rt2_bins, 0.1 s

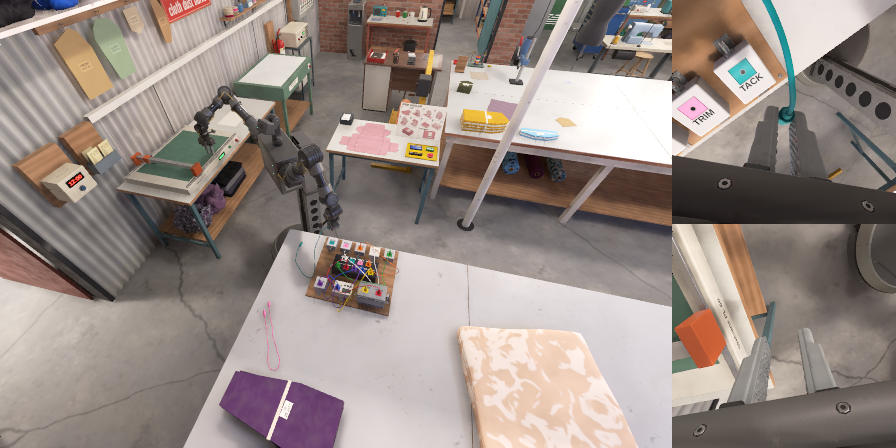R 435 -501 1083, 1 1 -100, -71 71 0, 27. L -7 592 1065, -2 -31 -95, 1 -95 31, 12. Base. Camera 502 1616 2391, -31 -58 -75, -88 48 -1

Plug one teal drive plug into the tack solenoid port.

0 128 128 128 128 128 128 193 124 131 128 134 121 123 255 128 128 128
